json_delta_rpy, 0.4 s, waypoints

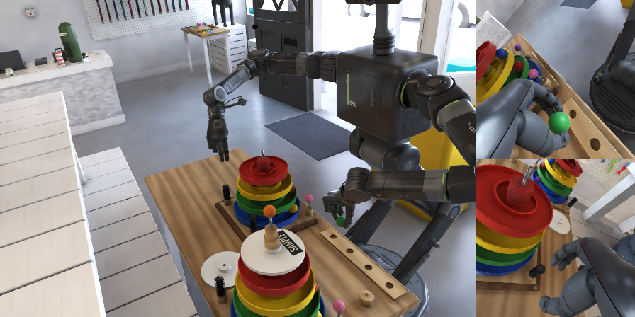R 479 -273 204, 0 0 -100, 40 92 0, 49, tips 15 15 124, 23 79 125, 6 79 125, -10 41 66, -21 39 60. L 287 173 110, 0 0 -100, 19 98 0, 29, tips 15 -23 124, 23 -67 125, 6 -68 125, -10 -41 57, -21 -40 52. Base. Camera 890 880 845, -33 -81 -48, -90 42 -10

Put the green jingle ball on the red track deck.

{"right": {"position": {"x": 0.8, "y": -1.1, "z": -0.8}, "rotation": {"roll": 0.1, "pitch": 0.2, "yaw": -0.4}, "thumb": {"thumb_x": 0.3, "thumb_y": 0.6, "thumb_z": -0.2}, "index": {"index_x": 0.0, "index_y": -0.5, "index_z": 0.0}, "middle": {"middle_x": 0.0, "middle_y": 0.4, "middle_z": -0.1}, "ring": {"ring_x": -0.2, "ring_y": -0.3, "ring_z": 0.2}, "little": {"little_x": -0.4, "little_y": -0.1, "little_z": 0.1}}, "left": {"position": {"x": 17.1, "y": -91.6, "z": 73.5}, "rotation": {"roll": -0.1, "pitch": 0.3, "yaw": 15.3}, "grip": 0.16, "thumb": {"thumb_x": 1.1, "thumb_y": -15.7, "thumb_z": -3.3}, "index": {"index_x": -0.8, "index_y": 6.5, "index_z": -1.1}, "middle": {"middle_x": -0.1, "middle_y": 7.6, "middle_z": -2.2}, "ring": {"ring_x": -0.1, "ring_y": -0.2, "ring_z": -0.4}, "little": {"little_x": 0.4, "little_y": 0.0, "little_z": -0.1}}, "base": {"forward": 0.5, "left": -0.2, "turn_left": 0.0}}
